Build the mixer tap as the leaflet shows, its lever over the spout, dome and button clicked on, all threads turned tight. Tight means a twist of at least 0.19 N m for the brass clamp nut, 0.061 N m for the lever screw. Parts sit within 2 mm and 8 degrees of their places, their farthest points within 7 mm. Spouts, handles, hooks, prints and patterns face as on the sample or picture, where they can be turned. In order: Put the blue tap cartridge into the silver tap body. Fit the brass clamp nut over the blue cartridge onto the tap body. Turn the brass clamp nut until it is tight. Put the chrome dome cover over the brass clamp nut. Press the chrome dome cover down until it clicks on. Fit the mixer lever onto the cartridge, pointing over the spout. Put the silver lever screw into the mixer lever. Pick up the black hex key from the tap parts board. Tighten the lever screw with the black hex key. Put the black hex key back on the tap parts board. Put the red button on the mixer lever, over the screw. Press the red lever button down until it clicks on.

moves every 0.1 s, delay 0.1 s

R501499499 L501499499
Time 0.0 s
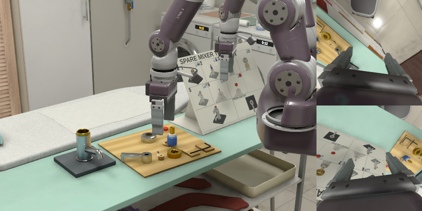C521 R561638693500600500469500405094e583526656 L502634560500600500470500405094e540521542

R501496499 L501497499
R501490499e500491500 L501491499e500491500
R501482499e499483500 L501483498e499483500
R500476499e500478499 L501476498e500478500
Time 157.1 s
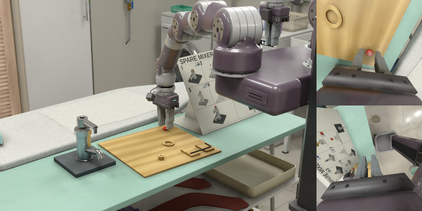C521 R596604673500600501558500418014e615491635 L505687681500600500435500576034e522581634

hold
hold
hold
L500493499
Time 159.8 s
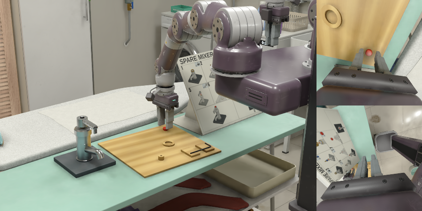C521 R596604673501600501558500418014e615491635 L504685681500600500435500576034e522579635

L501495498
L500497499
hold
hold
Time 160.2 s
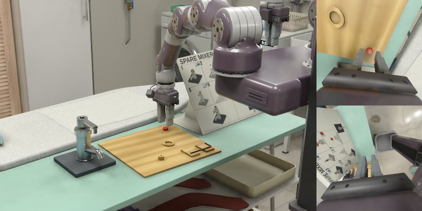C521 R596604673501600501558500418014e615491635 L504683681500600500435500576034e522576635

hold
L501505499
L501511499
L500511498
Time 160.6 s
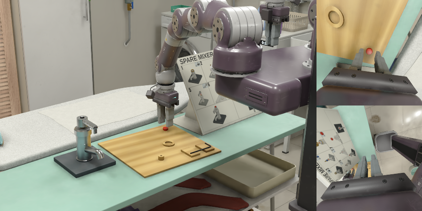C521 R596604673500600501558500418014e615491635 L504684681500600500435500576034e522577635

L500507499
L500504499
hold
L500500499
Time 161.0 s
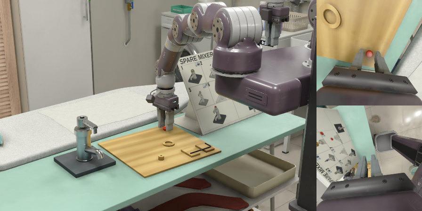C521 R596604673501600501558500418014e615491635 L504688681500600500435500576034e522582634

hold
hold
hold
L500492499
L500486499
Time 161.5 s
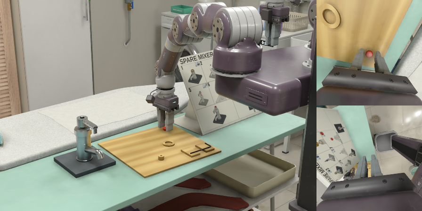C521 R596604673501600501558500418014e615491635 L504688681500600500435500576034e522582634

L500486499
L501491498
L501495498
L500497499
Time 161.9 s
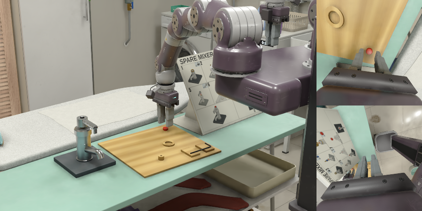C521 R596604673501600501558500418014e615491635 L504683681500600500435500576034e522576635

hold
hold
hold
L500505499
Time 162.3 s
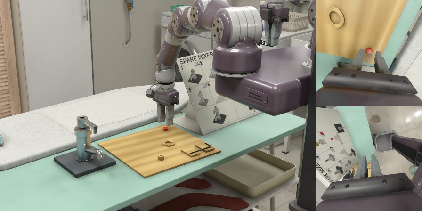C521 R596604673501600501558500418014e615491635 L504683681500600500435500576034e522576635

L500511499
L500511498
L500508498
L501504499
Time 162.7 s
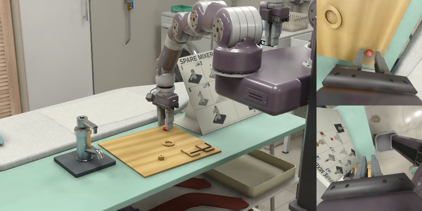C521 R596604673500600501558500418014e615491635 L504687681500600500435500576034e522580634

L501501499
hold
L500499499
hold
hold
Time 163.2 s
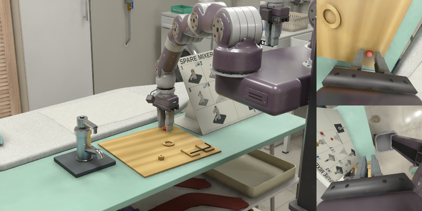C521 R596604673500600501558500418014e615491635 L504688681500600500435500576034e522582634

L500499499500500500466
hold
hold
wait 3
L500488498
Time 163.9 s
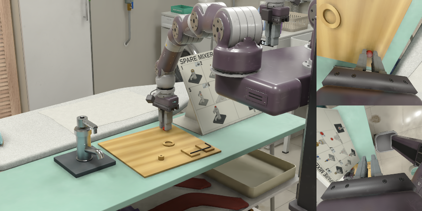C521 R596604673501600501558500418014e615491635 L504688681500600500435500576019e522582634

L500476498
L497467496500499500500
L492464491500497500500
L484466483499492500500
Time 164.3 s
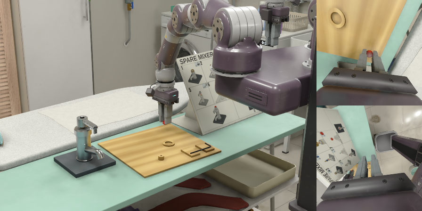C521 R596604673501600501558500418014e615491635 L504679681500600501434499575019e522572635

L475469476499486500500
L470470471499483500500
L468470468499482500500
L467470467499481500500
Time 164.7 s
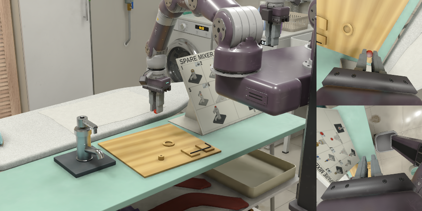C521 R596604673500600501558500418014e615491635 L494666672500600501422499562019e515555631

L466469468500481500500
L467470468500481500500
L467471467499481500500
L465474466499482500500
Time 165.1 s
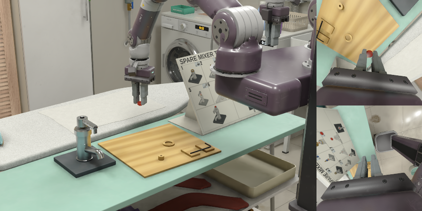C521 R596604673500600501558500418014e615491635 L480653658500600501408499538019e507542622

L464477465499482500500
L463481464499481500500
L463485464499481500500
L462488464499482500500
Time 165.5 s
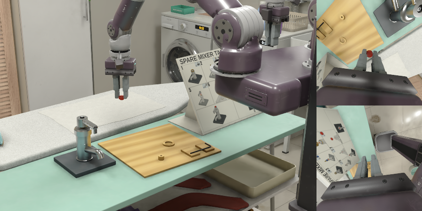C521 R596604673500600501558500418014e615491635 L465643644500600501401500512019e499534611

L461491463500482500500
L462494463500482500500
L464496465499483501500
L470501470499485501500
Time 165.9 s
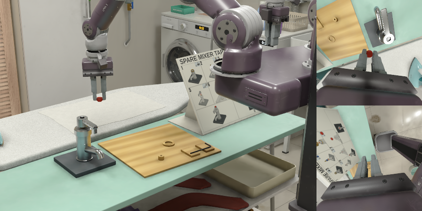C521 R596604673500600501558500418014e615491635 L448640628501600501401501485019e490533601

L478507478500489501500
L487513487
L494516493
L498514497
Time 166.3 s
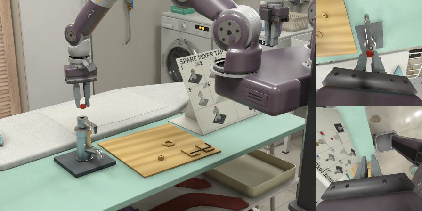C521 R596604673501600501558500418014e615491635 L438643618500600501405501469019e484538595

L500508499
L501503499
L502501499500499500500
hold
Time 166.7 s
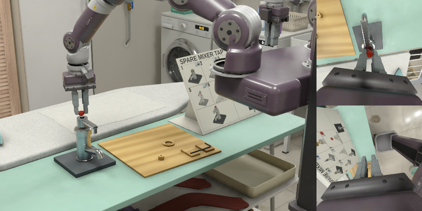C521 R596604673501600501558500418014e615491635 L437647617500600500405500469019e483542595

L501499500
hold
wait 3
L502499500
hold
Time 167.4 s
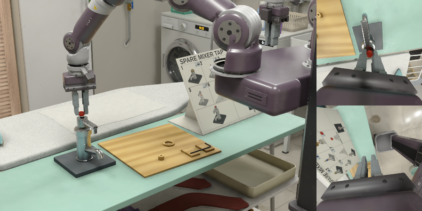C521 R596604673501600501558500418014e615491635 L437647618500600500405500468019e483542595

L502499500
hold
hold
hold
L501501500
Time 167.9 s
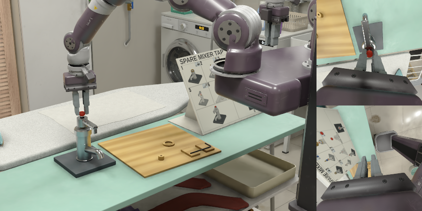C521 R596604673501600501558500418014e615491635 L438648618500600500405500468019e483542595

L501504500
L501506499
L501506499
L501506499
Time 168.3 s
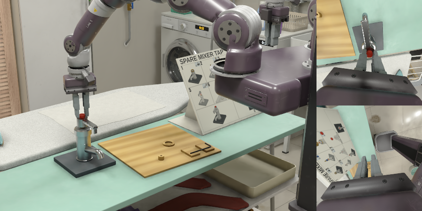C521 R596604673501600501558500418014e615491635 L437650618500600500405500468019e482544596

L501507499
L501508500
L501507500
L501504499
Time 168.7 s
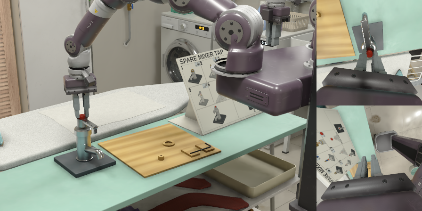C521 R597604673500600501558501418014e615491635 L438650618500600500405500468019e482544596

L501501499
L501500499
hold
hold
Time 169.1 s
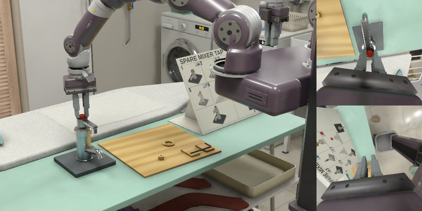C521 R596604673501600501558500418014e615491635 L438650618500600500405500468019e482544596

L501499499
hold
hold
hold
L501499499500500500510
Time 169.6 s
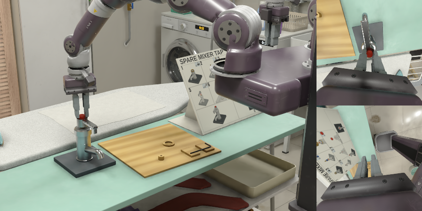C521 R596604673501600501558500418014e615491635 L438650618500600500405500468019e482544596

L501499499500500500508
hold
L502496500
L502492500
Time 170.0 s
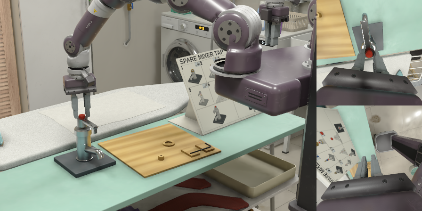C521 R596604673501600501558500418014e615491635 L438650618500600500405500468027e482543596

L502493500
hold
hold
hold
L501499499500500500473
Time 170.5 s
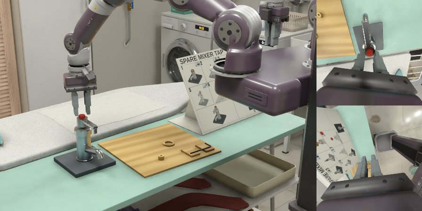C521 R596604673501600501558500418014e615491635 L438648618500600500405500468027e483542595

hold
hold
L501499500
L501500500
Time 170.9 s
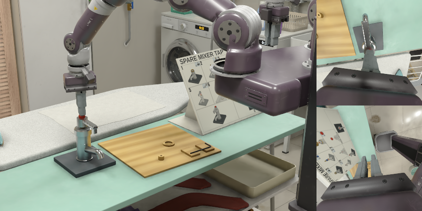C521 R596604673501600501558500418014e615491635 L438648618500600500405500468000e483542595

L501502500
L501504499
L501505499
L501507499
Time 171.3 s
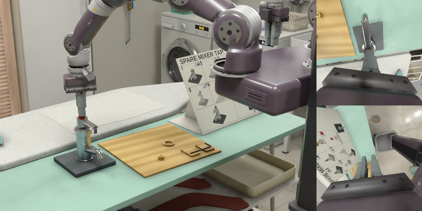C521 R596604673500600501558500418014e615491635 L438649618500600500405500468000e482543596

L501510499
L501512499
L501515499
L501516499
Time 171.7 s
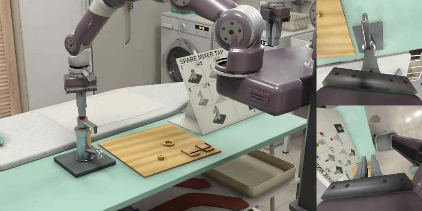C521 R597604673500600501558501418014e615491635 L438649618500600500405500468000e482544596

L501516499
L501514499
L501510499
L501505499
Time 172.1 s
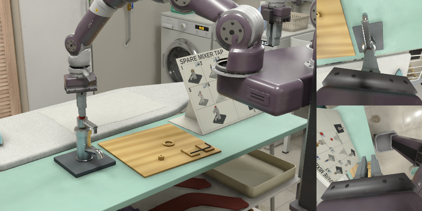C521 R597604673500600501558501418014e615491635 L438649618499600500405500468000e482544596

L501500499
L501496499
hold
hold
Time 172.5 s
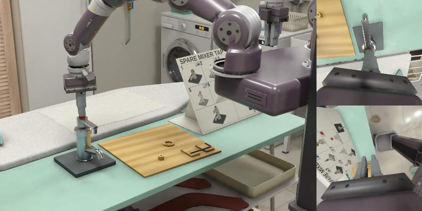C521 R596604673501600501558500418014e615492635 L437649618501600500405501468000e482543596

hold
hold
L501487500500500501540
L502475499500500501540
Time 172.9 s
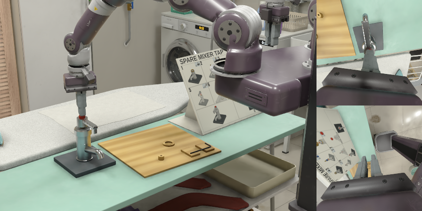C521 R596604673501600501558500418014e615491635 L438646618500600500405500468005e483541595

L509468496500500500540
L517466491500500500524
L527467486
L534471482
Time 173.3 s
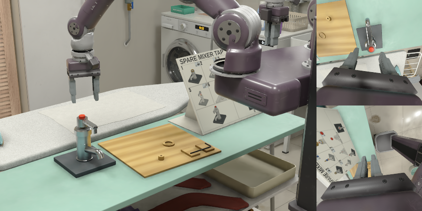C521 R596604673501600501558500418014e615491635 L444633614499600500405499468060e489526592

L531477484
L524483488
L516490492
L509495495
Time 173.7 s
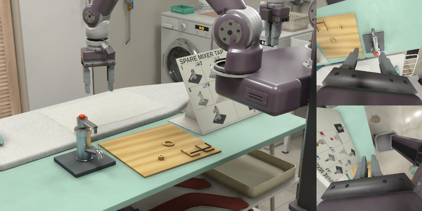C521 R596604673501600501558500418014e615491635 L454625610499600501405499468060e496517589

L504497497
L502497498
hold
L502499499
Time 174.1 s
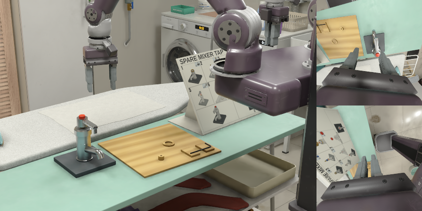C521 R596604673501600501558500418014e615491635 L455624609499600500405500468060e497515588

hold
hold
hold
hold
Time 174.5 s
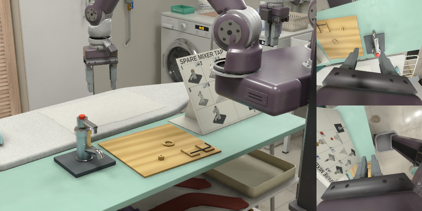C521 R596604673501600501558500418014e615491635 L455624609500600500405500468060e497515588

hold
hold
hold
hold
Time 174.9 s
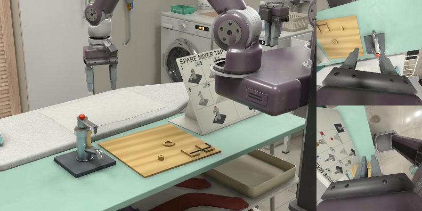C521 R596604673501600501558500418014e615491635 L455624609500600500405500468060e497515588

done
